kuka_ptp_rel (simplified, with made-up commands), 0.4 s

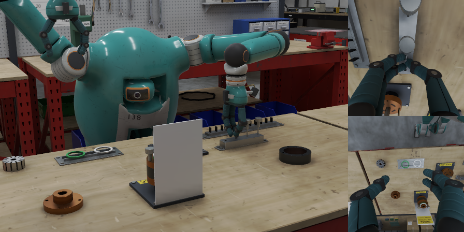R joints 47 145 4 111 -31 96 118, 310 -311 1171, 0 0 -100, 0 100 0, 72, tips 0 -45 146, 12 44 146, -12 44 146. L joints 109 62 -75 105 -83 88 66, 494 145 908, -1 0 -100, 100 -1 -1, 0, tips 0 6 145, 12 -9 147, -12 -6 145. Torso joints 405. Base. Camera 1627 -632 1320, -86 43 -26, 45 89 -2

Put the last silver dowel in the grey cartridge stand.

R: PTP_REL {A1 0.05, A2 -0.02, A3 -0.03, A4 0.02, A5 -0.01, A6 0.01, A7 0.01}
R: GRIP(71.8)
L: PTP_REL {A1 0.51, A2 0.13, A3 0.32, A4 -0.08, A5 0.53, A6 0.57, A7 -0.04}
L: SET_thumb({thumb_x 0.0, thumb_y -2.9, thumb_z -1.4})
L: SET_index({index_x 0.0, index_y 4.7, index_z -1.9})
L: SET_middle({middle_x 0.0, middle_y 2.1, middle_z -1.0})
